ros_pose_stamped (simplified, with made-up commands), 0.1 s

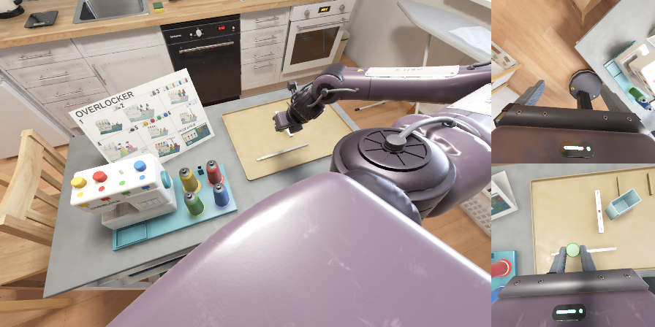R 370 -495 178, 43 -19 -88, -41 -91 0, 26. L 466 383 397, -4 0 -100, 29 -96 -1, 110. Base. Head -44 57. Camera 104 -49 713, 39 -38 -84, -70 -72 0
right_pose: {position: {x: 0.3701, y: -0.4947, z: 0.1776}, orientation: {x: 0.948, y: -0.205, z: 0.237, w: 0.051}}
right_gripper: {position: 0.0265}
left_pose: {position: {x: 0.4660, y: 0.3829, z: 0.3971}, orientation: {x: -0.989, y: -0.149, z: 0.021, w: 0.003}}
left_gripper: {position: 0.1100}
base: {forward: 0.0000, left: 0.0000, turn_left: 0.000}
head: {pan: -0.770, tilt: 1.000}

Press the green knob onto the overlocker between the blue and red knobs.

right_pose: {position: {x: 0.3978, y: -0.4511, z: 0.1918}, orientation: {x: 0.961, y: -0.134, z: 0.239, w: 0.033}}
right_gripper: {position: 0.0000}
left_pose: {position: {x: 0.4659, y: 0.3828, z: 0.3971}, orientation: {x: -0.989, y: -0.149, z: 0.021, w: 0.003}}
head: {pan: -0.769, tilt: 1.000}
